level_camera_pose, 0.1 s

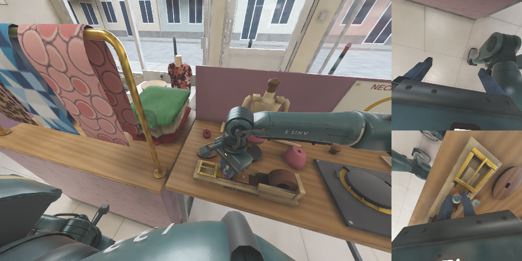R 105 397 249, 0 100 0, -50 0 86, 24. L -310 616 76, 0 100 -1, 96 0 -26, 110. Base. Camera 1223, 0 65 76, 100 0 0
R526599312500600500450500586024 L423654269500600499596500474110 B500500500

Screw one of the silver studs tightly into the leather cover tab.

R526599312500600500482500598000
